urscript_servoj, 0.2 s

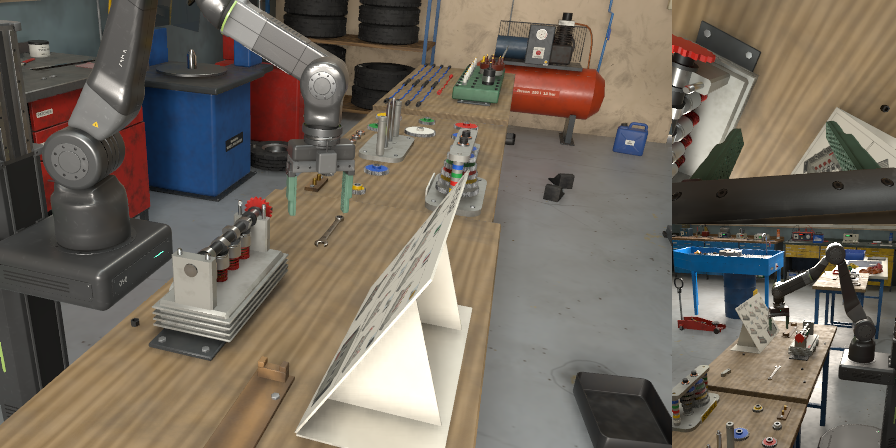R joints -10 31 87 0 63 68, 537 14 986, 0 -1 -100, 85 53 -1, 88. Torso joints 445. Base. Camera 840 -980 1400, -24 89 -40, 96 28 5
servoj([-0.1688, 0.5362, 1.5173, -0.0065, 1.0914, 1.1792])
rq_move(51)
set_torso([0.445])
set_base([0.000, 0.000, 0.0000])

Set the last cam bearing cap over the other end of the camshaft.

servoj([-0.2521, 0.6106, 1.4321, 0.0037, 1.0948, 1.1357])
